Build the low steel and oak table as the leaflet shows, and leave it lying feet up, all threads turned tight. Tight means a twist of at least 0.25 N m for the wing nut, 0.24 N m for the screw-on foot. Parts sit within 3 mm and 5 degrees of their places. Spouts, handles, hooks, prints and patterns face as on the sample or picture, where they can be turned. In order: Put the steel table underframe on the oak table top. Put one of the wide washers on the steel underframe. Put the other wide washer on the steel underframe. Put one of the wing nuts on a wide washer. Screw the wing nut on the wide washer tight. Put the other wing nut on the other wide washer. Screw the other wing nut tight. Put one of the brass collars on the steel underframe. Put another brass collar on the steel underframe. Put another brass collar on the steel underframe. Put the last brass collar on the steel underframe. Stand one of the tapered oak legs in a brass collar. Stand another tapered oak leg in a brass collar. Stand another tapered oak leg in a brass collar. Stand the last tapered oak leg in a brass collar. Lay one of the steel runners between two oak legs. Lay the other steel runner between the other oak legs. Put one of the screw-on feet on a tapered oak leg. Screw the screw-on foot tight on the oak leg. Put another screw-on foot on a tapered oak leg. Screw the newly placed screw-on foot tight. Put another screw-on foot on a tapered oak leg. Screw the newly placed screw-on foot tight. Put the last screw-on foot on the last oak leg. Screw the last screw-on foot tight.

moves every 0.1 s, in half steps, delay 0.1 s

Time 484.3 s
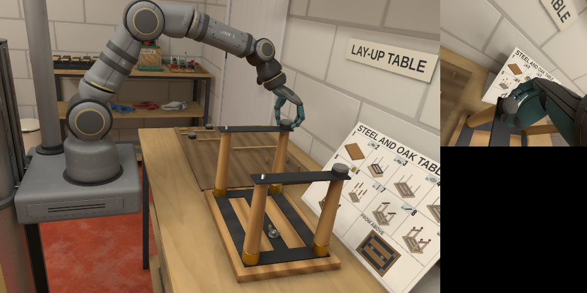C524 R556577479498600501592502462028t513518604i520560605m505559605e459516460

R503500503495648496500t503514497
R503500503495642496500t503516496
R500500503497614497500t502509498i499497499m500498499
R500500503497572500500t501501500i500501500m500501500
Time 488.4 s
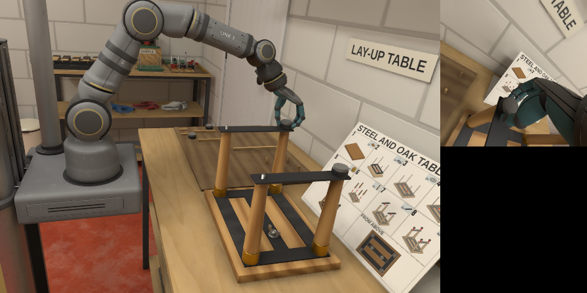C524 R556577479498600501596502473028t513519604i520560605m506559604e458515458

R502500501495650496500t504521494i498488497
R503500503495646496500t504522493i498488497
R503500503495634496500t503518495i499491498m500493498
R502500501497598497500t501507499i500497500m500498500
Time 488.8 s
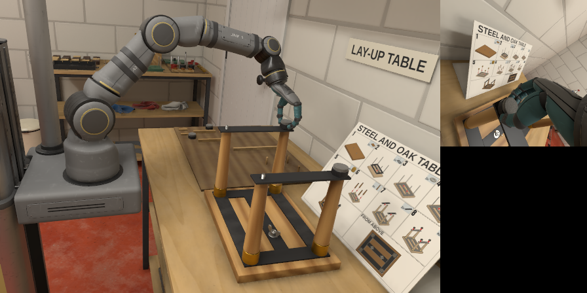C524 R556577479499600501549501413028t513518604i519559605m504557605e469527470

R500502503498554499500t501500500i501501500m501501500
R500502500500514500500t502499500i500502500m500501500
R500502500500486500500t502499500i500502500m500502500
R503500500500446500500t502498500i500503500m500502500
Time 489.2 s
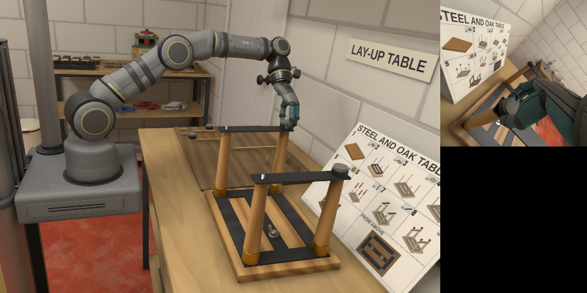C524 R556577479500600500531500405032t512516605i520561605m505560605e473533473

R501500498500406500500t501496500i500505500m500505500
R500498500500376500500t500496500m501506500
R496498499500362500500t500498500
R496500502500356500500m500502500
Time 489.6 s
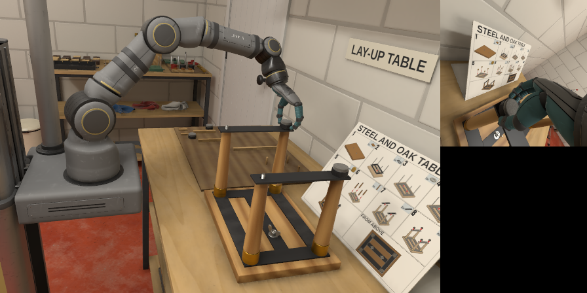C524 R557577479499600500577501436040t513512605i520566605m505566605e463520465

R497500500501356498500
R500500500501356498500t499500500
R501498498501360498500
R503496497501360498500
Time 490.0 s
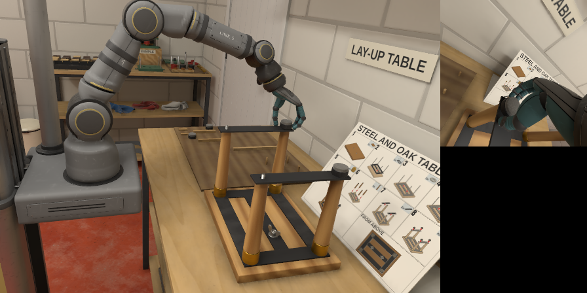C524 R556578479498600499600502508041t513512605i520566605m505566605e458513453

R505494497503358497500e547526404
R505494497505356497500
R504492498507354498500t500502500i500499500m500499500
R504492498507354498500t500505500i500495500m500495500
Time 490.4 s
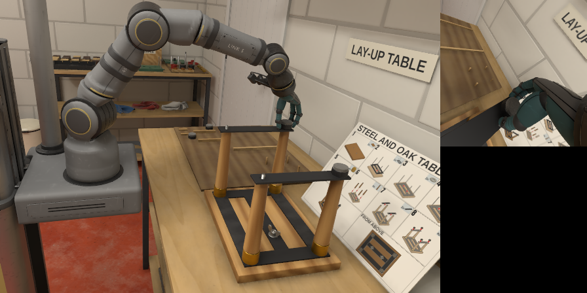C524 R556578479499600497566503575041t512513605i520566605m505566605e466519440

R504494498506356500500t500505500
R502498494504390501500t500505500i500495500m500495500
R501502493504438501500t499500500i500496500m500495500
R500502497503510503500t500505499i500499500m500498500
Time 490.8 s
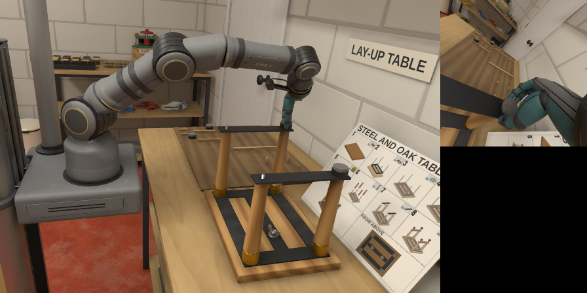C524 R557577479501600499509501600032t513516605i520561605m505560605e480534437

R498500499502572501500t501515497i499494499m500494498
R497500497500618500500t502527492i499489497m500490496
R497500497500640500500t503528491i498488497m500489496
R497502497500646500500t504529490i498487497m500489496
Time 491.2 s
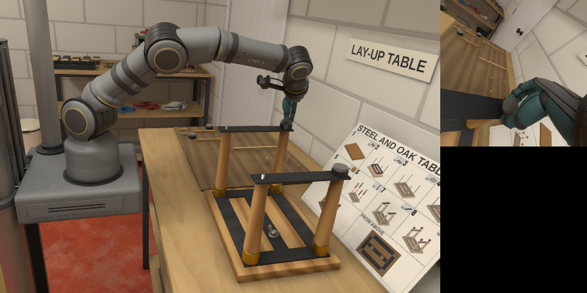C524 R557577479500600499553501585027t510519604i520559605m505558604e470522437

R498500499500646500500t506526492i498488497m500490496
R498500499501646498500t506523492i499489497
R500500500503644497500t506520494i499490497m500491497
R499500502503646497500t505517496i499491498m500493498
